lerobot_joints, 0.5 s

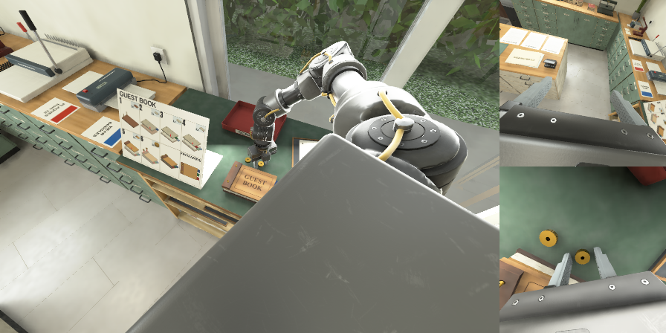R joints 70 56 -116 90 -47 -11 -36, 419 -457 13, 0 0 -100, -37 -93 0, 42. L joints 40 120 -5 130 -66 -1 -36, 398 563 626, 79 26 -56, 31 -95 0, 110. Torso joints 930. Base. Head -46 56. Camera 99 -51 754, 39 -40 -83, -72 -69 0
{"right_j1.pos": 69.7, "right_j2.pos": 56.0, "right_j3.pos": -116.5, "right_j4.pos": 89.7, "right_j5.pos": -46.5, "right_j6.pos": -11.1, "right_j7.pos": -36.4, "right_grip.pos": 38, "left_j1.pos": 40.2, "left_j2.pos": 120.2, "left_j3.pos": -5.3, "left_j4.pos": 129.7, "left_j5.pos": -65.8, "left_j6.pos": -1.0, "left_j7.pos": -35.5, "left_grip.pos": 100, "t1.pos": 930.3, "forward.pos": 0.0, "left.pos": 0.0, "turn_left.pos": 0.0, "pan.pos": -46.2, "tilt.pos": 56.0}

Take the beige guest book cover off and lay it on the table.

{"right_j1.pos": 72.2, "right_j2.pos": 57.9, "right_j3.pos": -115.9, "right_j4.pos": 93.1, "right_j5.pos": -49.4, "right_j6.pos": -11.5, "right_j7.pos": -35.2, "right_grip.pos": 38, "left_j1.pos": 40.4, "left_j2.pos": 120.2, "left_j3.pos": -5.3, "left_j4.pos": 129.7, "left_j5.pos": -65.9, "left_j6.pos": -1.0, "left_j7.pos": -35.5, "left_grip.pos": 100, "t1.pos": 930.3, "forward.pos": 0.2, "left.pos": 0.0, "turn_left.pos": 0.0, "pan.pos": -46.1, "tilt.pos": 55.9}
